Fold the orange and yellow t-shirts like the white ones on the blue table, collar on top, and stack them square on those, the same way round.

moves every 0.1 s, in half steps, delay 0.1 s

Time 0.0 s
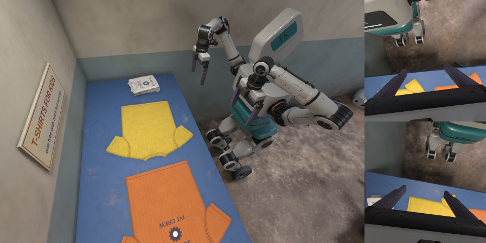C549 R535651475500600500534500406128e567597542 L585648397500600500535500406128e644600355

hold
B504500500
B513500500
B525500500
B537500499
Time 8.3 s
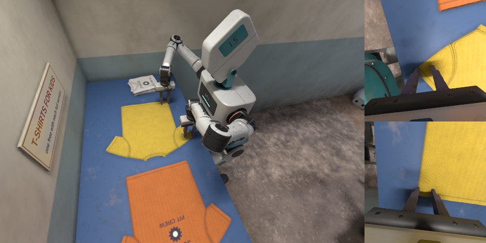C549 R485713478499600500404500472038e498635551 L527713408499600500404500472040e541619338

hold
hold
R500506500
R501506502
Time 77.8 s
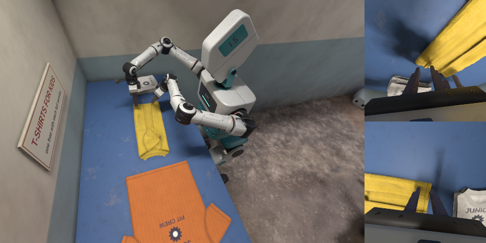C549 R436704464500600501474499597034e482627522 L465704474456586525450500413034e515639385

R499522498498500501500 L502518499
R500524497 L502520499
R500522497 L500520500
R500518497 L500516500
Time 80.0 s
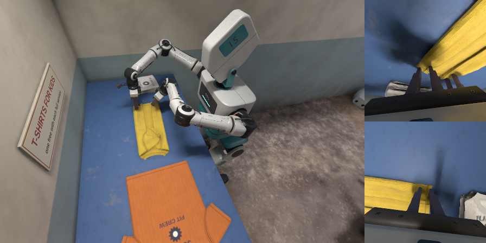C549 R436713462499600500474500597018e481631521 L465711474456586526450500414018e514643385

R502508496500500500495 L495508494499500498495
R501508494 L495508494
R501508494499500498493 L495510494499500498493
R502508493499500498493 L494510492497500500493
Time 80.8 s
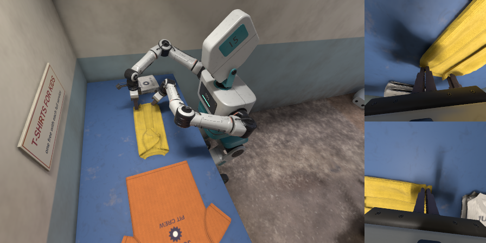C549 R437713460499600500474500597005e480630520 L463711473457586526449500414004e514644384

hold
hold
hold
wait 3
R500486497 L497490492500498500500
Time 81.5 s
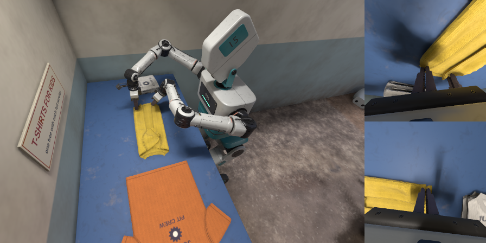C549 R437713460499600500474500597005e480630520 L463711473457586526449500414004e514644384

R502466496 L497468490
R501452492 L499452491504500502495
R502448489498500501495 L503448490506500501500
R502450486500500503500 L504450485506500501500
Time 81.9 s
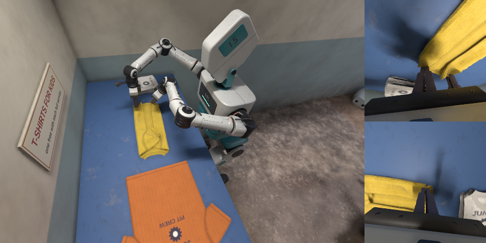C549 R437703458499600499474501597004e481627520 L463702470456585528450502413003e515640380

R504452485 L505452484506500501500
R505454479500500503500 L505456479506500501500e509476469
R507456475 L507456475506500501500
R507458472500500503500 L507458472506500501500
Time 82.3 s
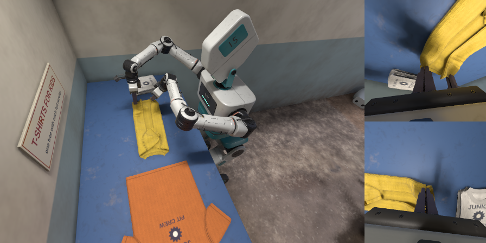C549 R438693454497600499474500597003e483623517 L465692466455584531450506414002e517636373

R506460471 L508460470506500501500
R508462467500500503500 L510462466506500501500
R508462464498500504500 L510464463506500501500
R509466461e507476472 L510466460506500501500
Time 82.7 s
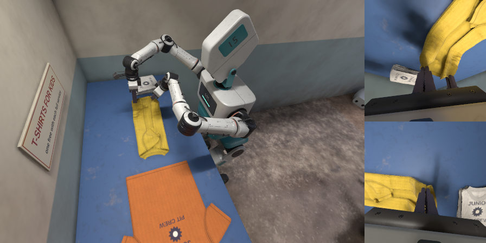C549 R440684447494600499474500597003e483619512 L467683458454582535450509414002e520633363

R509470461500500503500e506478468 L510470460504500502500
R509472459500500503500 L511474457504500502500
R510476456498500504500 L511474455506500501500
R511478455 L512476452506500501500
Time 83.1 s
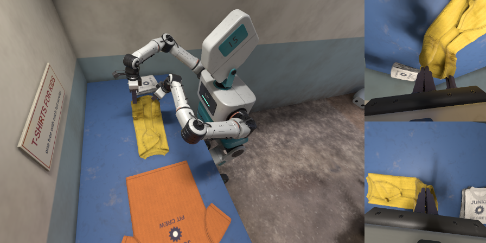C549 R442678438492600498474500597003e485615505 L469677449453579538450512414002e524633352

R513480453500500503500 L513482451506500501500
R512484452500500503500 L513486451506500501500e530506446
R512488449 L515488449506500501500e532504449
R512492449498500504500 L514490448506500501500e534510448
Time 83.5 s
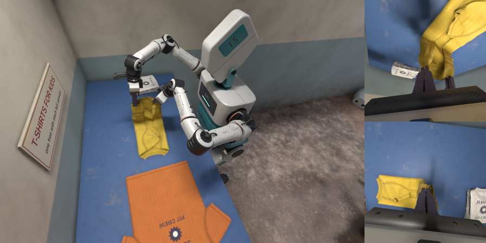C549 R445675429491600498474500597003e485613498 L472673439452577541450514415002e529634343

R511494455 L512494452504500499500e532516452
R507496472 L509498471e520508473
L503500490500500500500
hold
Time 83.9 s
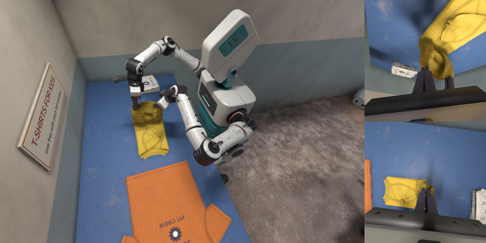C549 R447673421489599497474500597003e486613491 L474672431452576543449516415002e536636334

hold
hold
hold
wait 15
R505496479500500503500 L506496481504500499500
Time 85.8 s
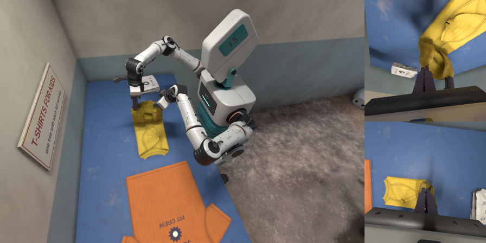C549 R447673421489599497474500597003e486613491 L474672431452576543450516415002e536636334

R510494460 L513494463508500501500
R515498452500500503500 L517498453508500501500
R513506453500500503500 L515506452506500501500
R510510456498500504500 L511510455504500499500
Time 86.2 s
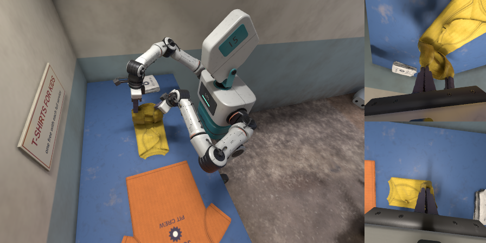C549 R449673413487599497474500597003e487613483 L477672423451573547450520416002e544641325

R510512456 L511512455506500501500
R511514457498500504500 L511514455
R511516457 L513518456504500502500
R510520460 L512520459506500501500
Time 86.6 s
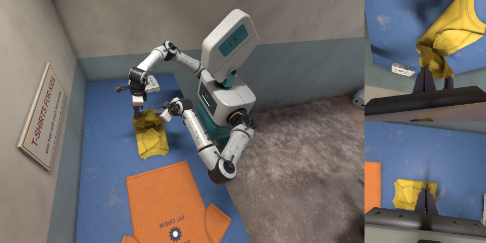C549 R452676403484599496474500596003e489614475 L480675413450571549449522417002e553647317

R510522460500500503500 L510522460506500501500e549522472
R510524463498500504500 L510526463504500499500e547518476
R510526466 L510528463504500499500
R506530468500500503500 L510530466506500501500
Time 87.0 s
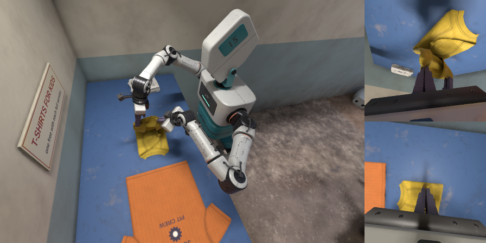C549 R454680396483598495474500597003e490616470 L482679405449569552449525418002e561650313

R506530468500500503500 L508530467506500501500
R506532471498500504500 L508532470504500502500
R507534475 L507534472504500502500
R506536478 L507536475506500501500
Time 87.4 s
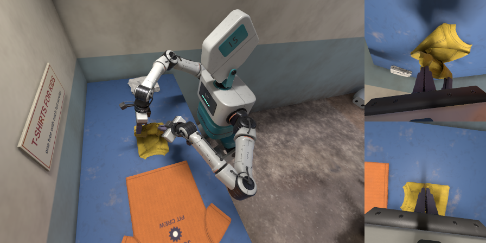C549 R456688388481598495474500597003e490621463 L484687397449566555449527419002e573657309

R505538479500500503500 L506538478506500501500
R503538480 L504540482506500501500
R505538484500500503500 L505540484506500501500
R503540488498500504500 L505540486506500501500
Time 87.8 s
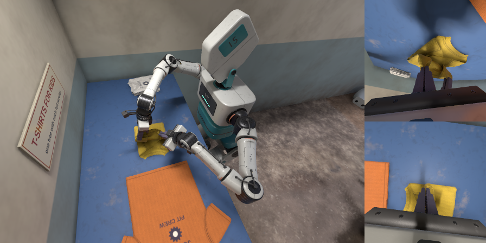C549 R457696384479598495474500597003e491625459 L485695393448563558448531420002e580661308

R503540490e500508493 L503542490
R502542493498500501500 L501542494504500502500
R500540497 L502538496506500501500
R500524500500500503500 L502524499
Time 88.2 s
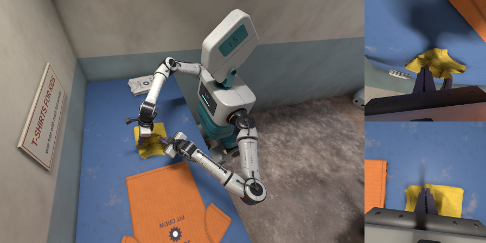C549 R457706382478597494474500597003e490627458 L486705391447560560448533421002e584664308

R500506500 L500508500
R500500500500500500500
hold
hold
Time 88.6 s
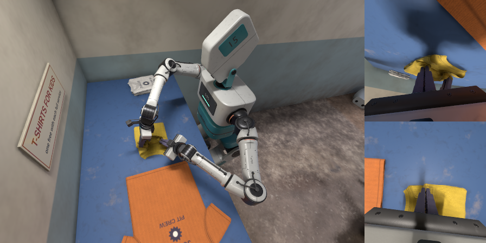C549 R457707382476597494474500597003e490627458 L486706391447560560448533421002e584665308

hold
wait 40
R501496494 L502496493
R502490489 L503490488
R504490485 L504488485
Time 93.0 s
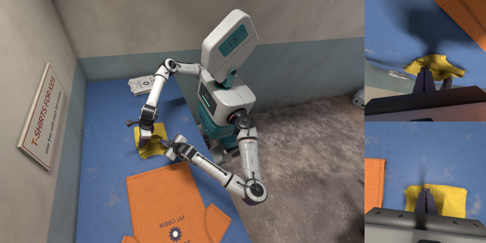C549 R457706381477597494474500596003e491628457 L487705389447560560448533421002e585664308

R504492485 L502492486
R503496490e495516496 L501496492
Re484528505 L500498497501500502500
Re480534507
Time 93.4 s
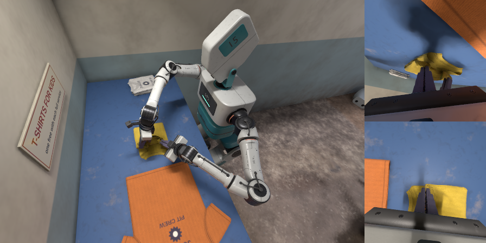C549 R458705379477597494474500596003e490631456 L487704387447560560448533422002e587664307

Re482534506
Re484536505
R499500498500500500513e490530500 L502500499500500500514
R501498494e498516494 L501500494
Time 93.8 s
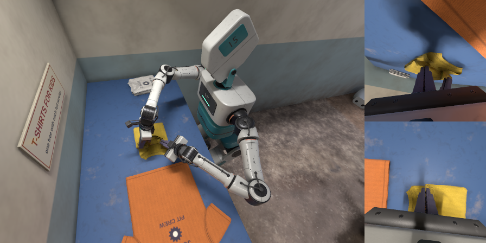C549 R458705379477597494474500596003e487637457 L487704387447559561448533422002e587664307

R502498493 L502498493
hold
hold
hold
R500500497 L500500497
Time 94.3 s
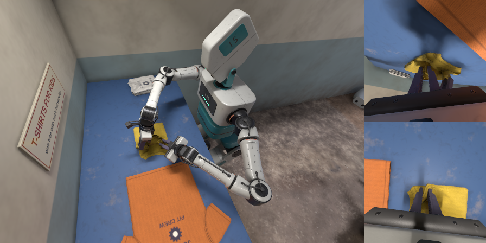C549 R458705378477597494474500596016e487639456 L487704386447559561448533422016e588663307

R503500490498500501500 L502500489
R505502484497500502500 L504502482
R506502481495500504500 L506502481
R504502482494500502500 L505502484
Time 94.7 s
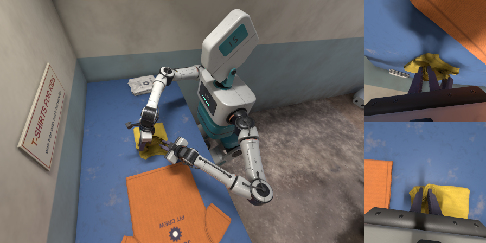C549 R459705375476597492474501597016e488639455 L488704384447559561448533422016e591663307

R505502484496500501500 L505502484
R504504482497500502500 L507500482
R504502482497500502500 L506500481
R504502485495500504500 L504502482
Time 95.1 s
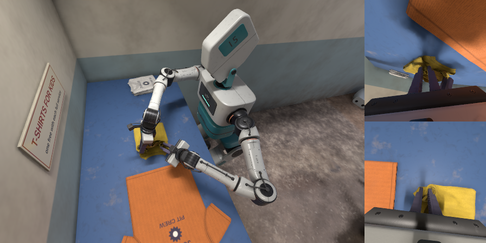C549 R460706372475596489474504596016e489640453 L489704380447559561448533422016e593663307

R505502484 L505502484
R504502482497498502500 L507502482
R504502482495498504500 L506502481
R503502483495500504500 L504502482
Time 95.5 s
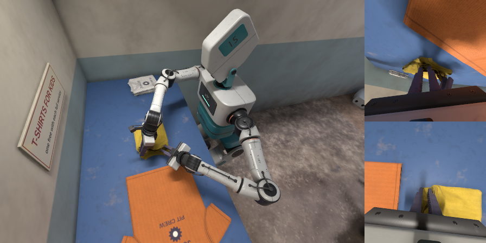C549 R461706368472595486473506596016e490640451 L491705376447559561448533422016e597662307

R504502482496500501500 L505500484
R505496486496500501500 L509494481
R504482495 L513484481
R502472499 L516476481
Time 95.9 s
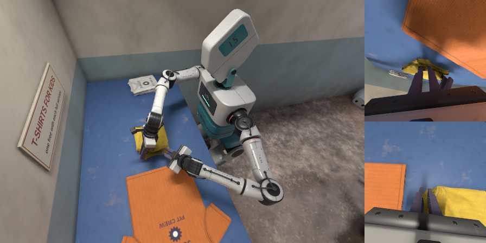C549 R462706365471594483473509596016e491641450 L492704372447559561448533422016e599661308

R503468500 L517472483
R503468500 L517472483
R501468502 L517472483
R503470500 L519474481
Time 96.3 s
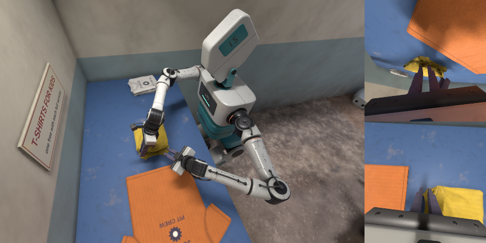C549 R462699365471594483473509596016e492637451 L496698368447559560448533422016e606658308

R503470500 L517472480
R503476500 L514478485
R500488500 L505490494
hold
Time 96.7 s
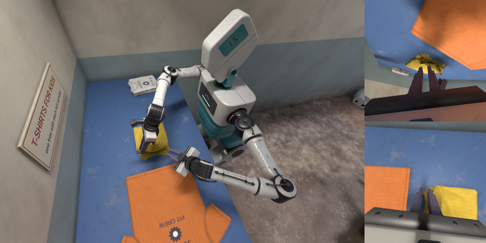C549 R463693365471594483473509596016e493634450 L500693364447559561448533422016e609657309

R500500500 L500500500
hold
R500500507
R499500518500498497500
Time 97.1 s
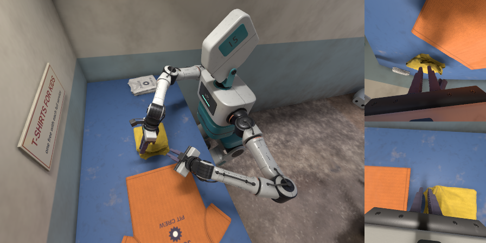C549 R463693365471594483473509596016e493634450 L500693364447559561448533422016e609657309

R500500530501498494508
R503500538501498492500
R502498543500498490513e471504538
R501498546502498489500
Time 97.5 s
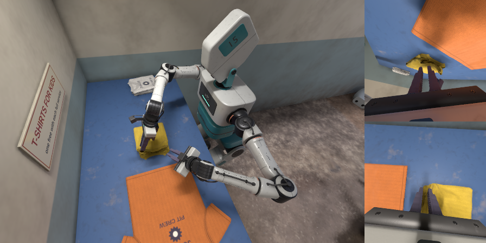C549 R463693372476595483472510595016e487634459 L500693364447559561448533422016e609657309

R501500552502498489519
R502500553501498487500
R504502556502498486506
R503502558502496486500
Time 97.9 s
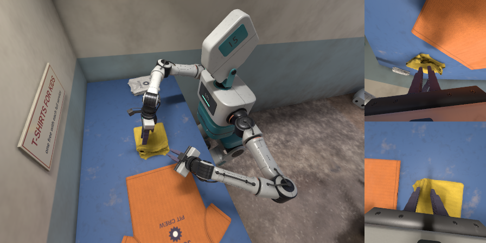C549 R463692383484597483472512595041e481635470 L500693364447559561448533422016e609657309

R503500558501496487506
R503500558502498489500
R504504556503498490504
R503510555503498490500
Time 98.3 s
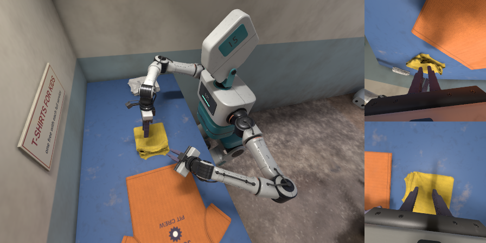C549 R464693396493598484470514595051e477636482 L500693364447559561448533422016e609657309

R503516552503500490504
R503520548504500492500
R502522543502498493500
R502522540502498493500
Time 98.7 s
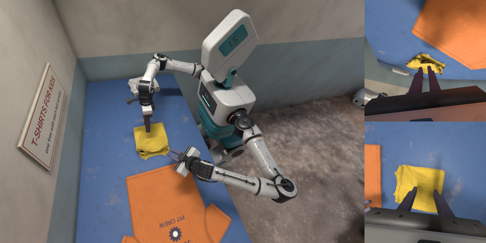C549 R464696406499599485471514595055e475638490 L500693364447559561448533422016e609657309

R503522535502500493505
R502520530
R501514522500500497500
R500506510
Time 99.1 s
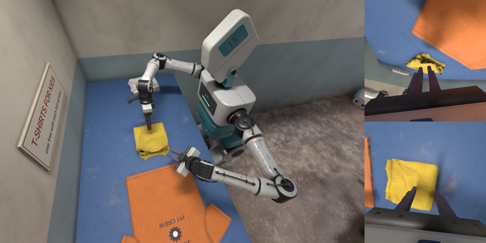C549 R465701414503599487471514595060e474642498 L500693364447559561448533422016e609657309

hold
hold
R500506500
R500512500
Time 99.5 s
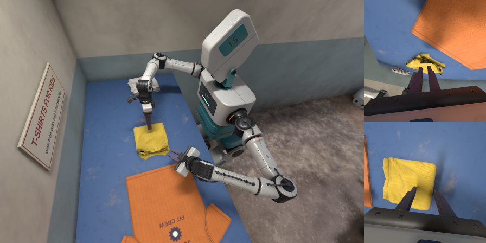C549 R465701415504599486471514595060e474642498 L500693364447559561448533422016e609657309

R500516500
R500518500
R501520502
R501522502
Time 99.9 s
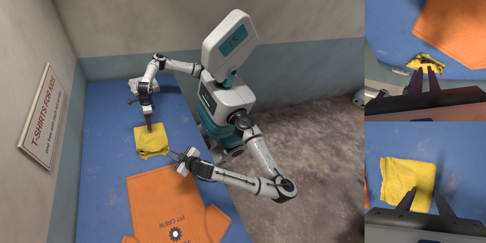C549 R465706415504599487471514595060e473644499 L500693364447559561448533422016e609657309

R498522501
R498520501
R500516500502500499500
R500512500
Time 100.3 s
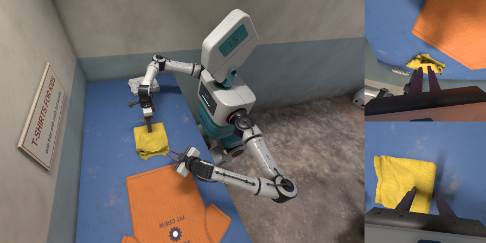C549 R465710415504599487471514595060e473646498 L500693364447559561448533422016e609657309

R500508500
hold
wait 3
R500502500
R500504500
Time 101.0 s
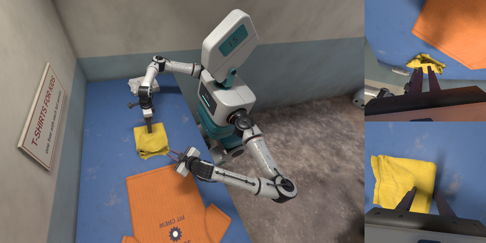C549 R465711415504599487471513595060e473646498 L500693364447559561448533422016e609657309

R500504500
R500504500
hold
R500504500
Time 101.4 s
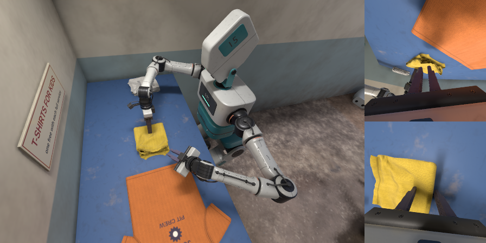C549 R465712415504599487471513595060e473647498 L500693364447559561448533422016e609657309

hold
R500504497500500500494
R500504497
R500504497500500500488
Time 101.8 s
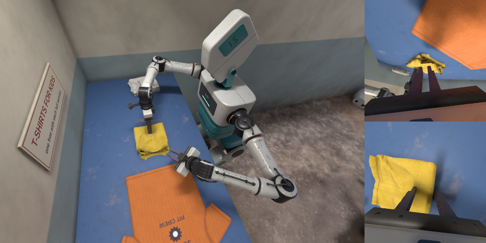C549 R465712415504599487471513595060e473647498 L500693364447559561448533422016e609657309

R502502496
R502502496500500500492
R501504494
R501506494501500502495
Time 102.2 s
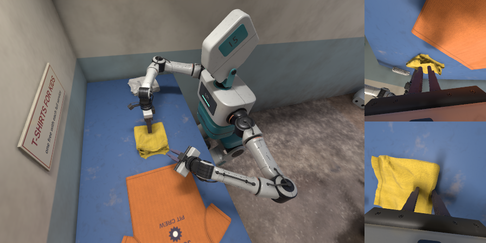C549 R465712414504599487471514595040e473647497 L500693364447559561448533422016e609657309

hold
R502506496500500500493
R502506493
R502506496502500499494
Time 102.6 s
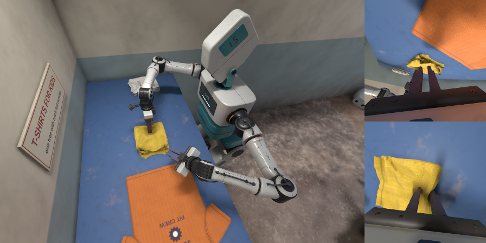C549 R465713413504599486471514595028e473647497 L500693364447559561448533422016e609657309

R502506496
R502508496503500500494
R502506496
R502508496500498500491
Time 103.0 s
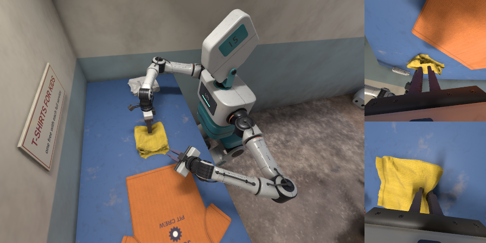C549 R466712412504599487471513595018e473647495 L500693364447559561448533422016e609657309

R502508493500498500491
R502508493502500499494
R502508493502500499494
R502508496
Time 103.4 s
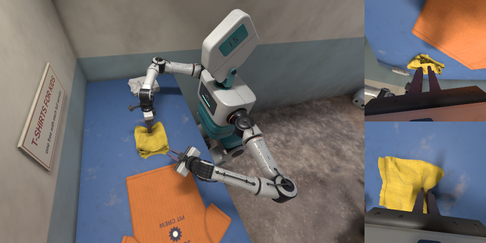C549 R466712411504599487470514595008e473647494 L500693364447559561448533422016e609657309

hold
hold
R502506499
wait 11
R502494499
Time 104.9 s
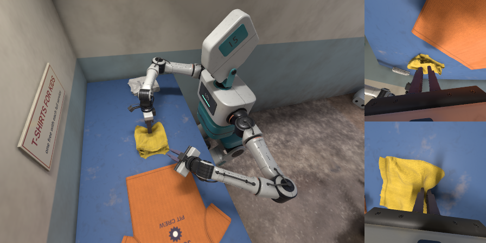C549 R466712410504599487470513595008e473647493 L500693364447559561448533422016e609657309

R500488497
R500482497
R500474497
R500468497
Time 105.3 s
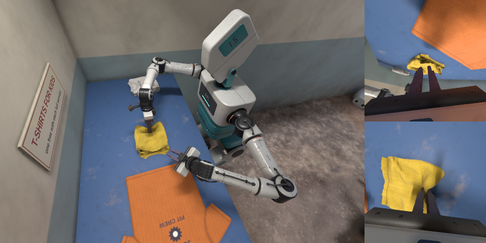C549 R466709410504599487470513595008e473645493 L500693364447559561448533422016e609657309

R500468497
R500466497
R500462497
R500460497
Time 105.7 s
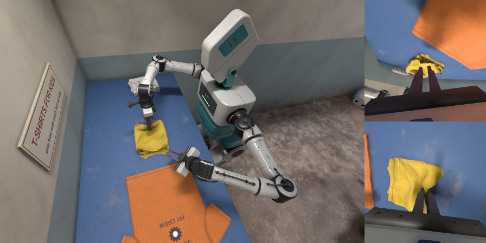C549 R466701409504599487470513595008e474641492 L500693364447559561448533422016e609657309

R500460497
R500458497
R503456498
R500454497
